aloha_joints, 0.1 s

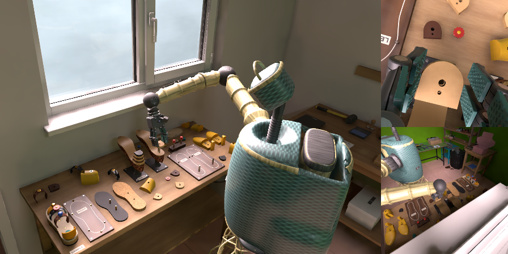R joints 114 54 65 111 123 84 -101, 621 -222 181, -32 18 -93, 48 88 0, 53. Torso joints 580. Base. Camera 54 1133 1151, 24 -83 -51, -94 -32 7
[1.985, 0.938, 1.142, 1.936, 2.139, 1.468, -1.759, 0.47, 0.580, 0.000, 0.000, 0.000]

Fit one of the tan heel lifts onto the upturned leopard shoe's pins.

[1.980, 0.939, 1.139, 1.939, 2.133, 1.461, -1.760, 0.39, 0.580, 0.000, 0.000, 0.000]
